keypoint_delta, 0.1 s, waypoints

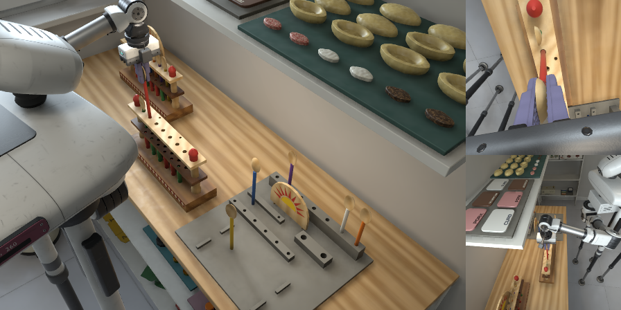R -271 760 1144, 0 100 0, 78 0 62, 9. Base. Camera 1101, 0 69 72, 100 0 0

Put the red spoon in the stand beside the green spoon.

R499540500509500506495500494 B499500500
